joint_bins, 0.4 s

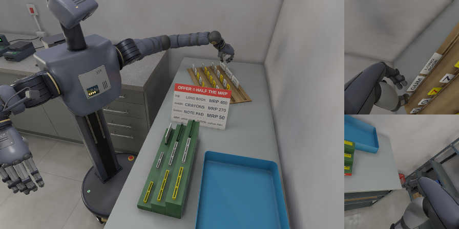R joints 111 94 -76 137 85 -92 52, 369 -359 1155, 0 0 -100, 98 -17 0, 96, tips 15 -12 123, 21 106 124, 4 106 125, -13 107 122, -28 104 102. L joints 131 109 -116 87 40 -76 19, 304 796 1026, -30 30 -90, -68 -74 -2, 16, tips 15 -31 124, 23 -62 126, 7 -62 126, -10 -40 66, -21 -39 60. Torso joints 712. Base. Camera 884 -344 1641, -51 55 -66, 74 67 -1

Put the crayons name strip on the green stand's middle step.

128 128 128 128 128 128 128 255 128 128 128 128 128 128 128 128 128 128 128 128 128 128 128 130 120 116 61 136 172 99 43 128 128 128 128 128 128 128 128 128 128 128 128 128 128 128 129 128 128 128
